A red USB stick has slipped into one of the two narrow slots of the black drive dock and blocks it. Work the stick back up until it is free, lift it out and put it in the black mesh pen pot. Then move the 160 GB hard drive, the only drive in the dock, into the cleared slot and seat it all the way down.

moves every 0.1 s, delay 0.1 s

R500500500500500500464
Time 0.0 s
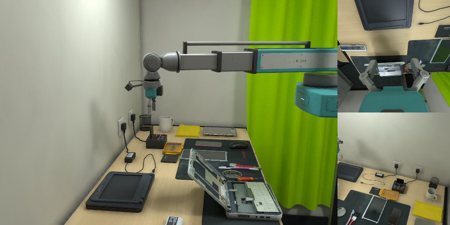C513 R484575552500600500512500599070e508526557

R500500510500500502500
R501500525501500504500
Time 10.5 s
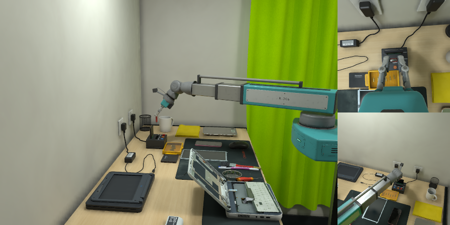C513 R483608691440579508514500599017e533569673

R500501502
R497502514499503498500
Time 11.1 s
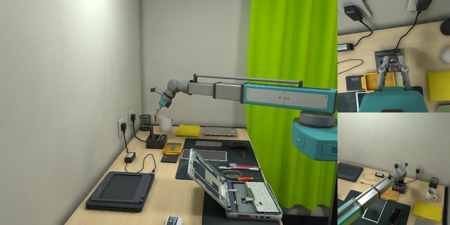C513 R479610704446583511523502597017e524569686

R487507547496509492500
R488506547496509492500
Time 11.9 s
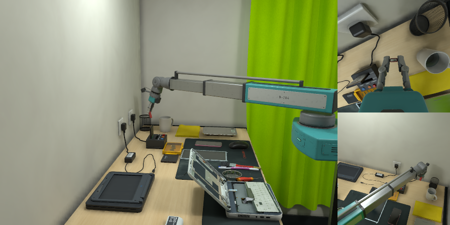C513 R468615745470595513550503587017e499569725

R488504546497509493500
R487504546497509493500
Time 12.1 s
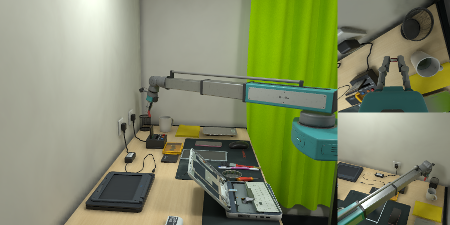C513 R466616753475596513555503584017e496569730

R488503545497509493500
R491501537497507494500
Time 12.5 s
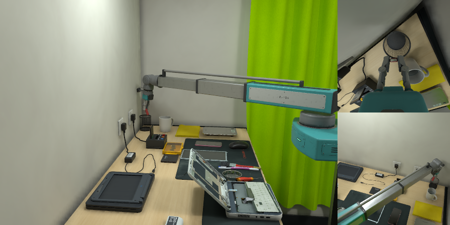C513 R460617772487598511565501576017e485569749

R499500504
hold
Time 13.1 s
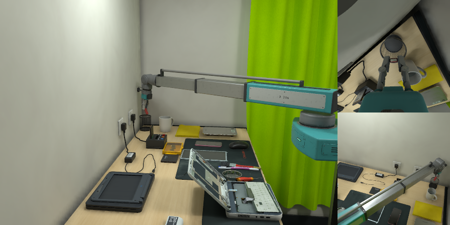C513 R459618775489599510567500574017e483569753

R500519500e500518500
R500525500e500522500
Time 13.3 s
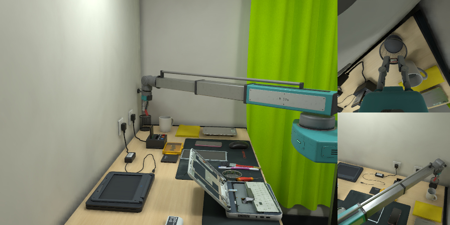C513 R459621775489599510567500574017e483571753

R500529500e499522501
R500528500e499522500
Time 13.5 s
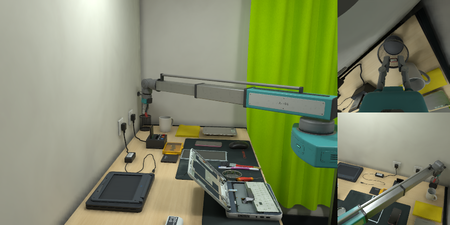C513 R459626775489599510567500574017e483576753

R501528500e500522500
R501528500e500522499
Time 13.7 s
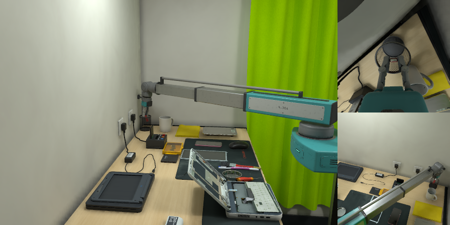C513 R459631775489599510567500574017e482581753

R500528500e500521500
R500527500e500522499
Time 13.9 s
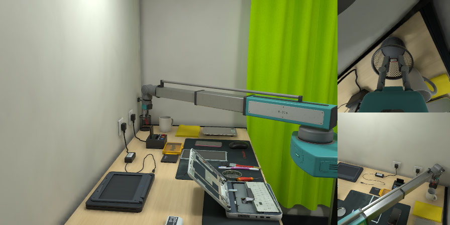C513 R459636775489599510567500574017e482586753

R500522500e501522499
R500514500e501515499
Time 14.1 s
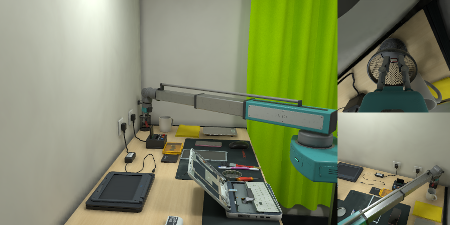C513 R459641775489599510567500574017e482591753

hold
hold
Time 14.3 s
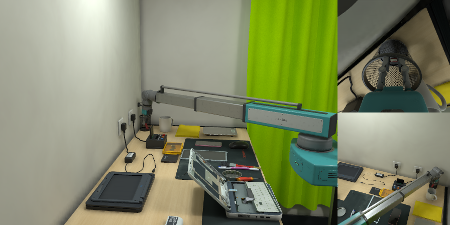C513 R459644775489599510567500574017e483595753

R500499500500500500510
R500500500500500500507
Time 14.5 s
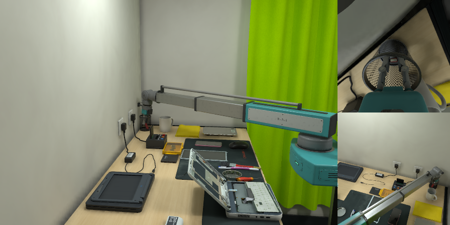C513 R459643775489599510567500574018e483595753

hold
hold
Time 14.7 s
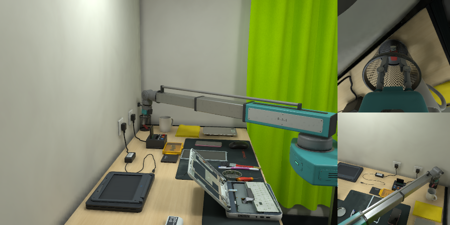C513 R459643775489599510567500574024e483595753

hold
hold
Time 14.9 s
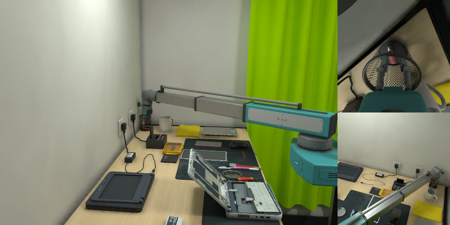C513 R459643775489599510567500574024e483595753

hold
R500496500e500497499
R500489500e500490499
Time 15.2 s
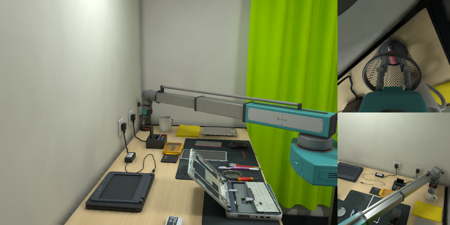C513 R459643775489599510567500574024e483595753

R501481500e501482499
R501475500e501478499
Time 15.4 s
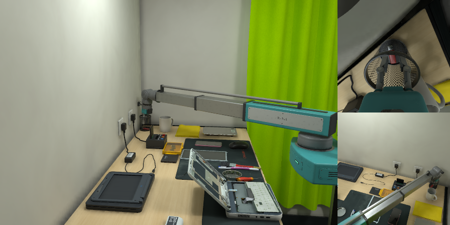C513 R459640775489599510567500574024e483591753

R500472500e501478498
R500473500e501478499
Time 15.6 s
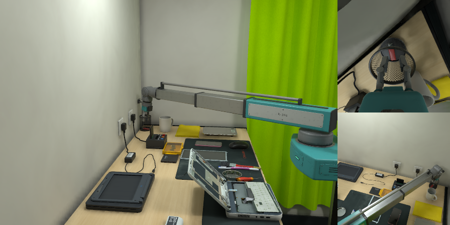C513 R459636775488599510567500574024e483588753

R500476500e500478499
R500484500e499484500
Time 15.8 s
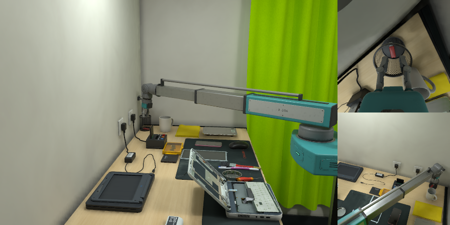C513 R459631775488599511567500574024e483583753

hold
R500500500
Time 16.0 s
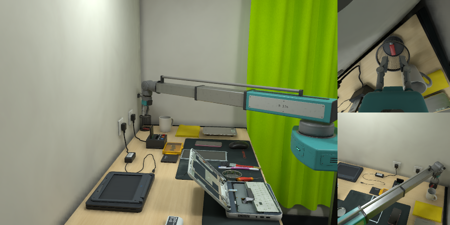C513 R459627775489599510567500574024e483579753

hold
hold
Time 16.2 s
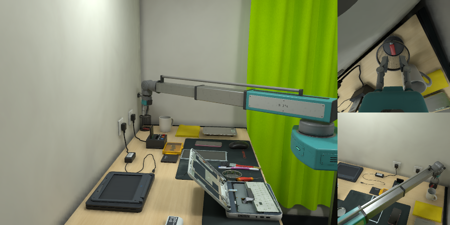C513 R459627775489599510567500574024e483579753

R503499485503505501510
R505498470505509502500
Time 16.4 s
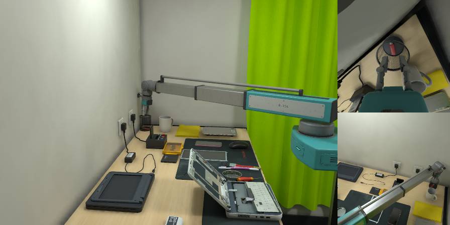C513 R459627775488599511568500573024e483579750

R507496457507512502500
R507497454508514503500
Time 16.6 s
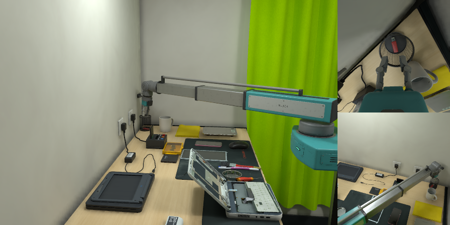C513 R460627769488598515572498569028e484579745

R508496451508515503500
R508495451507515503500
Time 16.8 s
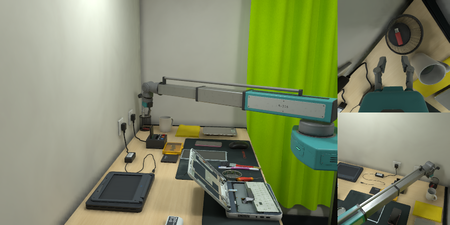C513 R462626759488597522579496561034e487579732

R508495451507515503500
R508495451508515502500
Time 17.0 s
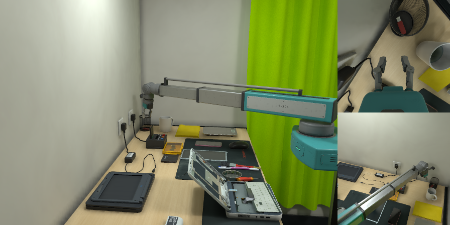C513 R464625748488595529586495551034e489579719

R508495451508515502500
R508495452508515503500
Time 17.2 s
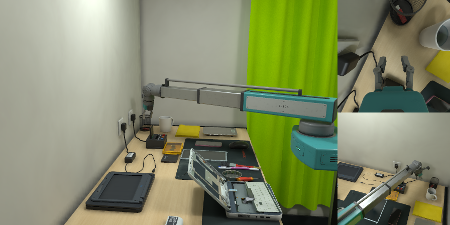C513 R466624734491592537592494538034e491579699

R508494452508515503500
R508493451508515503500
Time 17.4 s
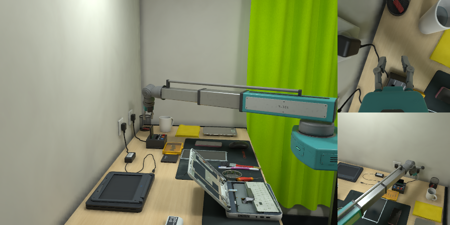C513 R468623724493590544596494527034e493579686

R508493451507515503500
R508493452507515502500
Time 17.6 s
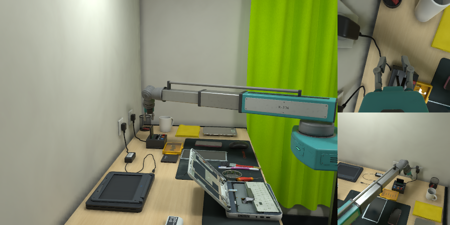C513 R470622715496587549598495518034e493579680

R508492452508515502500
R508492453508514503500
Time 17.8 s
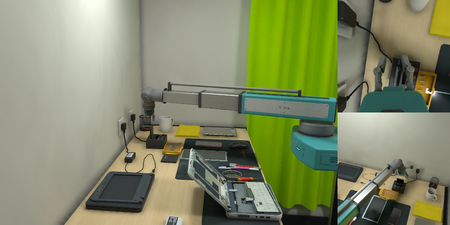C513 R471620705500584554600496507034e494579668

R507494461506511502500
R504496473504508501500
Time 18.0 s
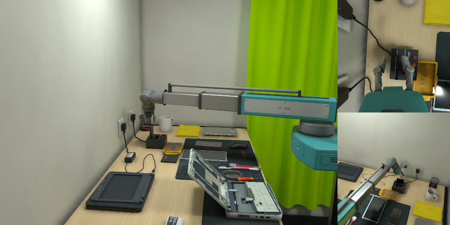C513 R474618692505580560600499494034e494579652

R502498486502505501500
hold
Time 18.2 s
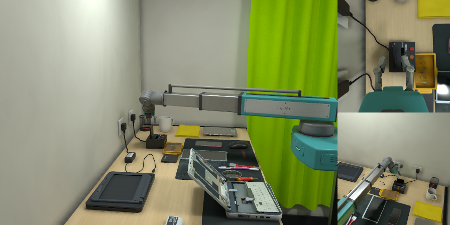C513 R474618688507579561599500489034e494579650

hold
hold
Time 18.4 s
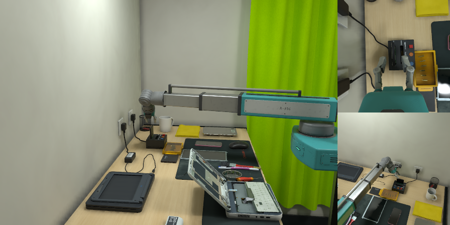C513 R475617687508578562599500488034e494579648

hold
R500505500e500505501
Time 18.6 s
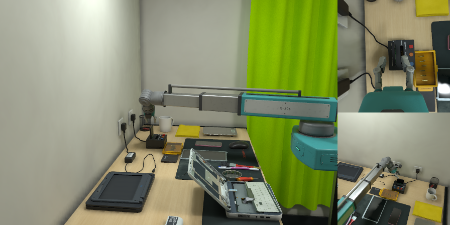C513 R475617687508579561599500488034e494579648

R500513500e500513501
R500521500e500519501
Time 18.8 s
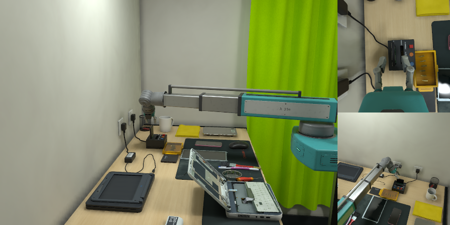C513 R475620687508579561599500488034e494582648

R500524500e500522501
R500522500e500522500
